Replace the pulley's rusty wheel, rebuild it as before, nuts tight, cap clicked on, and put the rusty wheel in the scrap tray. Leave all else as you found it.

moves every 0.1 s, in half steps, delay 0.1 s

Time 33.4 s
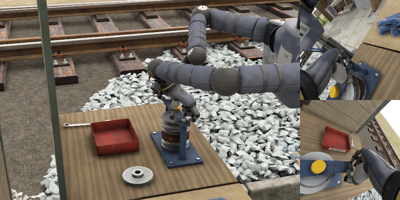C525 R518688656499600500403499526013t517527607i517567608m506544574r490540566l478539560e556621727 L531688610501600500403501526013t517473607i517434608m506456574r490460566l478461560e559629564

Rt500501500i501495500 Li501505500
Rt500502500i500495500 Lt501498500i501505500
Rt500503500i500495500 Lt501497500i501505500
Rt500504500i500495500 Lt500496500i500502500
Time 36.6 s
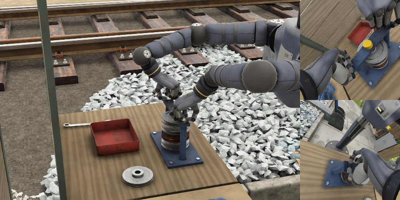C525 R519688655500600499600500501005t517532607i522559608m506545562r490543556l478542551e549633704 L530688609500600500600500500005t519468606i521441608m506455563r490458556l478459551e574612534

R501502503502400501500e498476462 L502502501498400499500
R501502503502412501500 L501502503498412499500
R502502501504450501500 L499502502499450497500
L499502502499482497500
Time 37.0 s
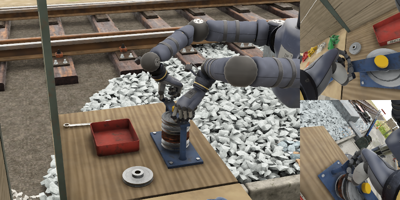C525 R519688655501600499576500565005t518532607i518559608m506545562r490543556l478542551e548627696 L531688609499600500576501565005t519468607i521441608m506455563r490457556l478459551e565615550

R500502500502496501500
hold
hold
R500502500502502501500t500507497i501492496 L498502499501502498500t501493497i499509495
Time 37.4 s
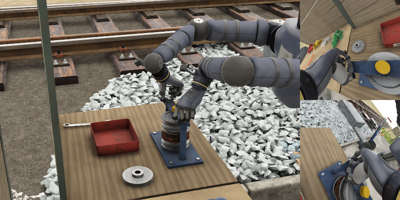C525 R519688655501600500570500571005t519532607i518559608m506545562r490543556l478542551e548626696 L531688609499600500570501571005t519468607i521441608m506455563r490457556l478459551e564616552

R500502500502506501500t500502499i500498499 L497502501501506498500t500498499i499502499
R500502500502510501500t500499500i500501500 L498502499499508497500t500501500i501499500
R500502500501518503500t500497500i500503500 L498502499499518497500t500503500i501498500
R500502500501550503500t500496500i500504500e501506509 L496502499501550498500t500504501i501496500e519488464
